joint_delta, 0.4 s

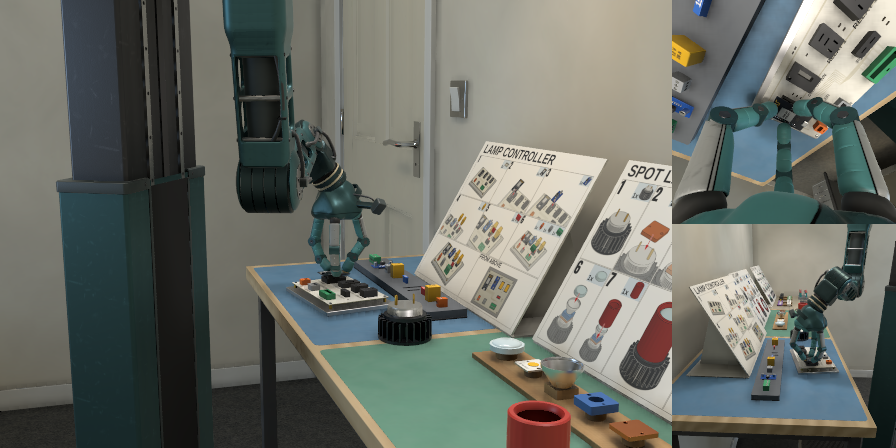R joints -100 3 103 -34 -83 -124, 80 353 47, 0 0 -100, -75 -66 0, 23, tips 0 -18 150, 19 11 151, -18 10 151. Torso joints 745. Base. Camera 508 -1041 378, -29 94 -17, 96 29 -1

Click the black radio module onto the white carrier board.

R500500470498522515485t500502499i492495497m507496497 T499 B500500500
